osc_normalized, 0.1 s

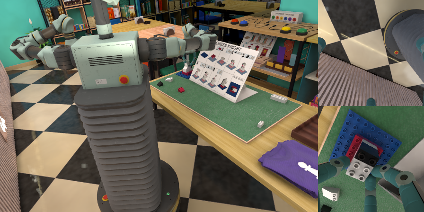R 541 -421 94, -1 0 -100, -78 -63 1, 26, tips 0 -44 146, 9 4 147, -8 4 147. L 344 294 252, 0 0 -100, 0 -100 0, 142, tips 0 82 147, 71 -41 147, -71 -41 147. Base. Camera -985 -262 702, 85 5 -52, 0 -100 -10

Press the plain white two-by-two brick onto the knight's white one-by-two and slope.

[-0.023, 0.034, 0.081, 0.000, 0.000, 0.000, -0.06, 0.000, -0.041, 0.000, 0.069, 0.045, 0.000, -0.072, 0.045, 0.001, 0.000, 0.000, 0.000, 0.000, 0.000, 0.000, -1.00, 0.000, 0.000, 0.000, 0.000, 0.000, 0.000, 0.000, 0.000, 0.000, 0.000, 0.000, 0.000]
